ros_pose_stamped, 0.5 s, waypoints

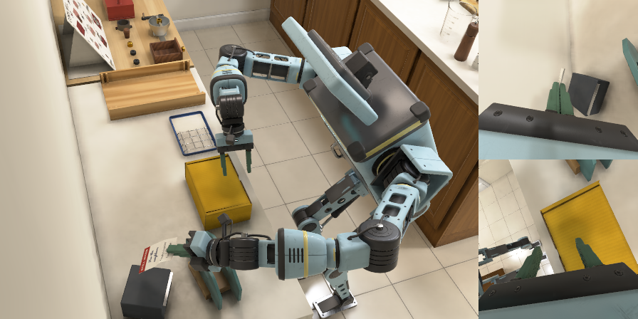R 480 -28 132, 1 43 -91, 98 -19 -8, 66. L 756 252 212, 67 -58 -46, -43 20 -88, 0. Base. Camera 903 945 1283, -28 -63 -72, -94 34 6
right_pose: {position: {x: 0.4804, y: -0.0283, z: 0.1319}, orientation: {x: -0.757, y: -0.616, z: -0.142, w: 0.166}}
right_gripper: {position: 0.0656}
left_pose: {position: {x: 0.7561, y: 0.2517, z: 0.2119}, orientation: {x: -0.407, y: 0.753, z: -0.483, w: 0.186}}
left_gripper: {position: 0.0001}
base: {forward: 0.0000, left: 0.0000, turn_left: 0.000}

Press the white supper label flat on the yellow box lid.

right_pose: {position: {x: 0.5127, y: -0.0335, z: 0.1650}, orientation: {x: -0.893, y: -0.421, z: -0.113, w: 0.114}}
left_pose: {position: {x: 0.6658, y: 0.1877, z: 0.2054}, orientation: {x: -0.383, y: 0.679, z: -0.562, w: 0.277}}
left_gripper: {position: 0.0000}
base: {forward: -0.0001, left: 0.0000, turn_left: 0.000}
